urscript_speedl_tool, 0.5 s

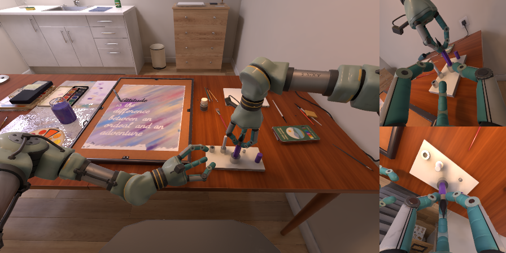R 175 433 403, 0 100 0, 100 0 3, 13, tips 0 -14 147, 13 7 147, -13 8 146. L 56 460 349, 89 0 45, 45 0 -89, 44, tips 0 30 147, 26 -15 147, -26 -15 146. Base. Head 0 42. Camera 1310, 0 67 74, 100 0 0

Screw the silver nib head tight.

speedl(in_tool([-0.003, -0.001, 0.001, 0.01, 0.00, 2.09]), a=5) # right
rq_move(255) # right
set_thumb([0.000, 0.011, -0.007]) # right
set_index([-0.014, -0.006, -0.010]) # right
set_middle([0.011, -0.008, -0.009]) # right
speedl(in_tool([0.000, 0.000, 0.000, 0.00, 0.00, 0.00]), a=5) # left
rq_move(175) # left
set_thumb([0.000, 0.000, 0.000]) # left
set_index([0.000, 0.000, 0.000]) # left
set_middle([0.000, 0.000, 0.000]) # left
set_base([0.000, 0.000, 0.000])
set_head([0.00, 0.00])
